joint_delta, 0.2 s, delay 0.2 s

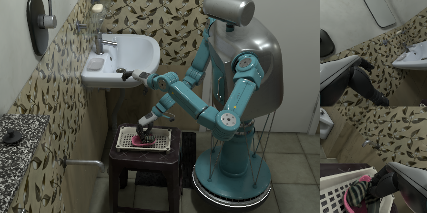R joints 29 2 -48 83 -20 -52 45, 536 12 604, 20 4 -98, 95 21 21, 0, tips 14 36 125, 22 49 125, 8 49 126. L joints 72 55 -47 115 74 -42 20, 575 125 988, 25 -51 -82, -70 49 -52, 91, tips 15 6 124, 21 -100 126, 4 -100 126. Torso joints 185. Base. Camera 706 1509 1849, -14 -81 -58, -99 17 1

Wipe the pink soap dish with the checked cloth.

R531459498369470572543501t503523492i498487494m497493496 L500499500497502501497499t500499500i500501500m500500500 B500500500
